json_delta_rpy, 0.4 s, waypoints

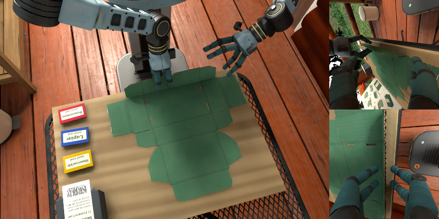R 341 -34 790, 31 0 -95, -95 -2 -31, 25, tips 19 -20 131, 19 21 131, -19 21 131, -19 -21 131. L 340 166 838, 14 -79 -60, 18 61 -77, 112, tips 19 66 131, 19 -66 131, -19 -66 131, -19 66 131. Base. Camera 773 -133 1560, -39 10 -92, 24 97 0

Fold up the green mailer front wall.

{"right": {"position": {"x": 0.1, "y": 0.2, "z": -0.5}, "grip": 0.08, "thumb": {"thumb_x": 0.0, "thumb_y": 9.5, "thumb_z": 0.0}, "index": {"index_x": 0.0, "index_y": -7.9, "index_z": 0.0}, "middle": {"middle_x": 0.0, "middle_y": -7.9, "middle_z": 0.0}, "ring": {"ring_x": 0.0, "ring_y": 9.5, "ring_z": 0.0}}, "left": {"position": {"x": -67.6, "y": 11.4, "z": 6.1}, "rotation": {"roll": -22.0, "pitch": -7.9, "yaw": -3.8}, "thumb": {"thumb_x": 0.0, "thumb_y": -0.5, "thumb_z": -0.1}, "index": {"index_x": 0.0, "index_y": 0.2, "index_z": 0.0}, "middle": {"middle_x": 0.0, "middle_y": 0.6, "middle_z": 0.0}, "ring": {"ring_x": 0.0, "ring_y": -0.5, "ring_z": -0.2}}, "base": {"forward": -0.1, "left": -0.2, "turn_left": 0.0}}
